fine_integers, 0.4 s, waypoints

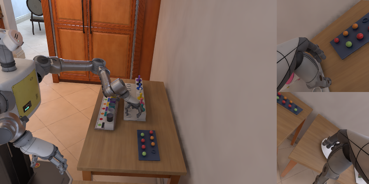R 407 -388 226, 0 0 -100, 100 0 0, 104, tips 9 -10 133, 25 112 135, 7 113 135, -11 113 131. L 704 161 94, -1 0 -100, -100 -7 1, 54, tips 13 -16 134, 25 -86 136, 7 -85 135, -11 -43 71. Base. Camera 728 -884 908, 0 86 -52, 99 6 10
40666,-38815,22560,-22193,-22203,19,10370,876,-996,13308,2490,11224,13492,653,11267,13535,-1138,11307,13135,70400,16101,9443,22883,-21440,-187,5357,1286,-1591,13439,2528,-8595,13583,690,-8541,13527,-1071,-4345,7100,0,0,0

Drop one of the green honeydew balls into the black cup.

40672,-38869,22537,-22182,-22195,3,10370,877,-993,13308,2491,11221,13493,655,11266,13535,-1140,11305,13136,78225,6039,5606,22939,-21490,-37,5343,1294,-1590,13443,2572,-8545,13534,684,-8507,13538,-1071,-4329,7037,1,-4,-2
